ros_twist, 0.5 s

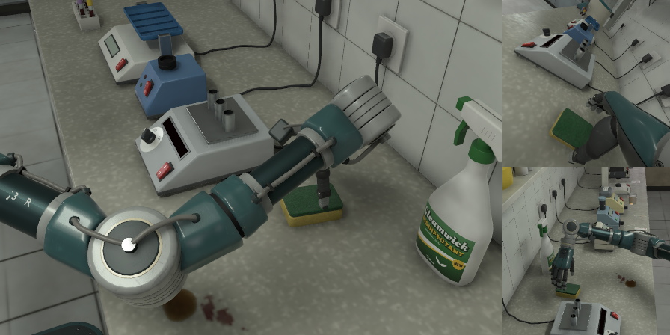R 598 -270 73, 1 0 -100, 17 99 1, 90, tips 15 -6 124, 21 99 125, 4 100 125, -12 100 122, -28 100 105. Camera 250 -807 605, 31 71 -63, 92 -40 1

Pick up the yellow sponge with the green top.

twist: {linear: {x: 0.000, y: 0.002, z: -0.037}, angular: {x: 0.00, y: 0.00, z: 0.00}}
gripper: {position: 0.072}
thumb: {thumb_x: 0.000, thumb_y: 0.033, thumb_z: 0.001}
index: {index_x: 0.000, index_y: -0.019, index_z: 0.003}
middle: {middle_x: 0.000, middle_y: -0.011, middle_z: 0.000}
ring: {ring_x: 0.000, ring_y: -0.008, ring_z: 0.000}
little: {little_x: 0.000, little_y: -0.006, little_z: 0.004}
